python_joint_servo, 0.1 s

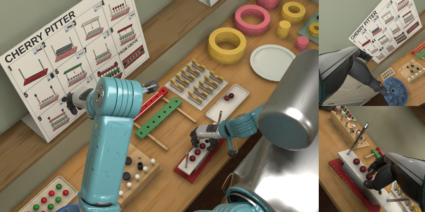R joints 25 37 -71 128 -2 -77 63, 330 -85 72, 6 2 -100, 96 28 7, 31, tips 15 23 124, 24 68 125, 6 69 126. L joints 125 54 -61 99 91 -115 44, 389 299 617, 0 0 -100, -100 0 0, 96, tips 15 12 123, 21 -106 124, 4 -106 125. Torso joints 439. Base. Camera -44 588 1383, 38 -44 -82, -76 -65 0
right.servo_j([0.439, 0.650, -1.238, 2.233, -0.041, -1.352, 1.091])
right.gripper.move(0.031)
right.move_thumb(0.015, 0.023, 0.124)
right.move_index(0.024, 0.068, 0.125)
right.move_middle(0.006, 0.069, 0.126)
left.servo_j([2.180, 0.941, -1.068, 1.721, 1.589, -2.009, 0.773])
left.gripper.move(0.096)
left.move_thumb(0.015, 0.012, 0.123)
left.move_index(0.021, -0.106, 0.124)
left.move_middle(0.004, -0.106, 0.125)
torso.move(0.439)
base.move(0.000, 0.000, 0.000)

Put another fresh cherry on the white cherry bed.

right.servo_j([0.443, 0.650, -1.233, 2.245, -0.034, -1.364, 1.087])
right.gripper.move(0.029)
right.move_thumb(0.015, 0.025, 0.124)
